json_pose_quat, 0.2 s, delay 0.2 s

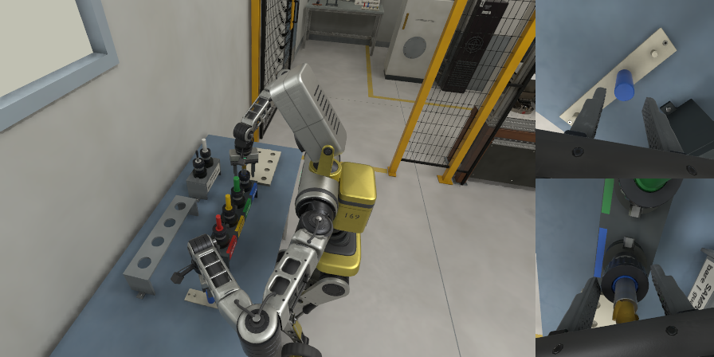R 353 -155 175, 0 0 -100, 92 40 0, 60. L 342 314 97, 0 0 -100, 57 -82 0, 44. Base. Camera 84 749 980, 14 -74 -66, -98 -21 3
{"right": {"position": [0.353, -0.155, 0.175], "rotation": [0.001, 0.549, 0.836, 0.000], "gripper": 0.060}, "left": {"position": [0.342, 0.314, 0.097], "rotation": [0.001, 0.955, 0.298, 0.000], "gripper": 0.044}, "base": [0.000, 0.000, 0.000]}

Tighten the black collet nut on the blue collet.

{"right": {"position": [0.354, -0.155, 0.174], "rotation": [0.001, 0.121, 0.993, 0.000]}, "left": {"position": [0.342, 0.314, 0.096]}}
